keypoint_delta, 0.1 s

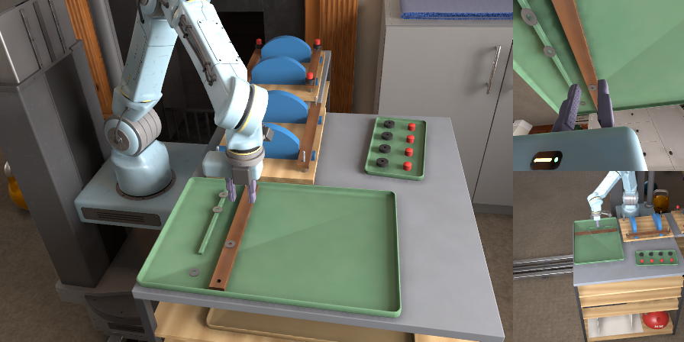R -51 563 714, 0 100 2, 98 1 -20, 27. Base. Camera 654, -4 58 82, 100 6 0

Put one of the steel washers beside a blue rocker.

R482508467499500495499500495
